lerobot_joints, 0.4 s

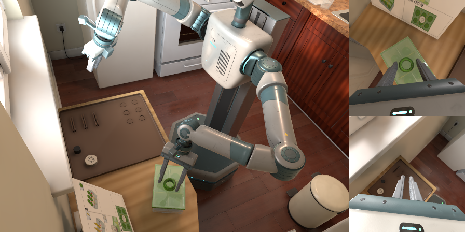R joints 121 10 -108 70 -79 102 117, 707 -119 364, 18 -39 -90, -90 -44 1, 17. L joints 86 57 -93 118 -120 87 94, 618 357 85, 36 22 -91, 51 -86 0, 66. Torso joints 614. Base. Camera 945 699 1041, -43 -50 -75, -83 55 11
{"right_j1.pos": 121.4, "right_j2.pos": 9.8, "right_j3.pos": -108.5, "right_j4.pos": 70.2, "right_j5.pos": -79.4, "right_j6.pos": 102.2, "right_j7.pos": 116.7, "right_grip.pos": 13, "left_j1.pos": 86.0, "left_j2.pos": 56.7, "left_j3.pos": -92.7, "left_j4.pos": 118.0, "left_j5.pos": -120.1, "left_j6.pos": 87.1, "left_j7.pos": 94.2, "left_grip.pos": 51, "t1.pos": 614.2, "forward.pos": 0.0, "left.pos": 0.0, "turn_left.pos": 0.0}

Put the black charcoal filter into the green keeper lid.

{"right_j1.pos": 121.3, "right_j2.pos": 9.9, "right_j3.pos": -108.6, "right_j4.pos": 70.6, "right_j5.pos": -79.5, "right_j6.pos": 102.0, "right_j7.pos": 116.9, "right_grip.pos": 13, "left_j1.pos": 88.6, "left_j2.pos": 55.5, "left_j3.pos": -91.1, "left_j4.pos": 117.6, "left_j5.pos": -116.9, "left_j6.pos": 88.8, "left_j7.pos": 91.6, "left_grip.pos": 49, "t1.pos": 616.6, "forward.pos": -0.1, "left.pos": 0.1, "turn_left.pos": 0.0}
